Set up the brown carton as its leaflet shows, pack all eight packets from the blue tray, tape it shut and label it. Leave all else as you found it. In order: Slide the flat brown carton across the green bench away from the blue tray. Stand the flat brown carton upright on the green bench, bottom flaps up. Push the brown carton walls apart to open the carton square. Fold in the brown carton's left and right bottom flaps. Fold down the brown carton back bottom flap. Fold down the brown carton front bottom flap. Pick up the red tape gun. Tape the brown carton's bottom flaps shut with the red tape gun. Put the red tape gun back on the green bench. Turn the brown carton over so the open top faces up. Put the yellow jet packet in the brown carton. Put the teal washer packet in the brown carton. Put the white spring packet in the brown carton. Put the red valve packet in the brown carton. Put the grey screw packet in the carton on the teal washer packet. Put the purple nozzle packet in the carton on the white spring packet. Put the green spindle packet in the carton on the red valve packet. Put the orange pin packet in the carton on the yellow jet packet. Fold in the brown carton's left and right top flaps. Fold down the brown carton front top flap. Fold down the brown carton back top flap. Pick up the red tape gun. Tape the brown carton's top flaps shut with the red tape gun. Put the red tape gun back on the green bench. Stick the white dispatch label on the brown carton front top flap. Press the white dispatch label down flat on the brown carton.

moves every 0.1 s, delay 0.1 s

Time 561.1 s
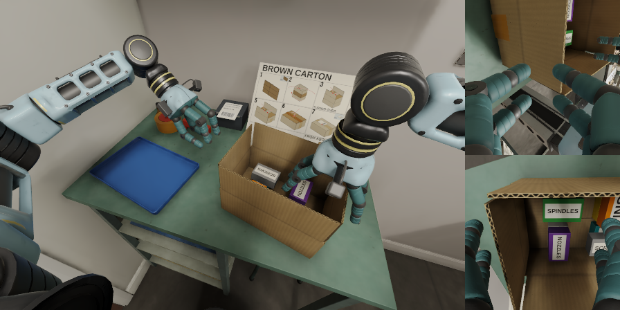C545 R542581305500600500415500553112t518434631i519566631m481566631r481434631e604537262 L482575342561569462559428463017t519516631i519482631m481482631r481518631e398553307 E518546

Lt500495500i500505500m500504500r500495500
Lt500495500i500505500m500504500r500495500
Lt500495500i500505500m500504500r500495500
Lt500495500i500505500m500504500r500495500
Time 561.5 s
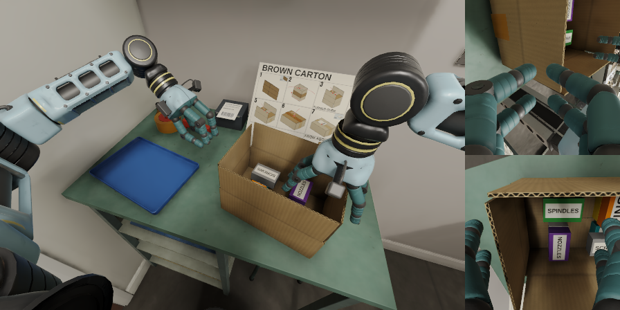C545 R542581305500600500415500553112t518434631i519566631m481566631r481434631e604537262 L481575342561569462559428463006t519510631i519488631m481486631r481512631e398553307 E518546

Lt500495500i500505500m500504500r500495500
R501501499 L503503498i500505500m500504500r500495500
R501503499 L508511495i500505500m500504500r500495500
R501505499 L514518492m500504500r500497500
